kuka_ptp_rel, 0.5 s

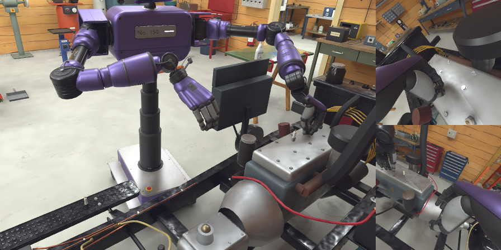R joints 77 29 -77 113 49 -70 74, 713 34 1020, -5 31 -95, 96 27 3, 66, tips 26 36 218, 37 128 220, 7 128 219, -22 129 212, -48 132 191. L joints 99 48 -116 81 63 -83 117, 865 644 897, 2 -2 -100, -22 -98 2, 9, tips 27 -63 218, 37 -97 219, 7 -100 220, -22 -93 213, -48 -97 191. Torso joints 494. Camera 1799 -674 1677, -77 43 -47, 46 88 5

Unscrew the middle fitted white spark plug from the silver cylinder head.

R: GRIP(66.2)
L: PTP_REL {A1 -5.22, A2 -12.81, A3 3.64, A4 -26.76, A5 15.36, A6 -16.19, A7 21.04}
L: GRIP(0.0)
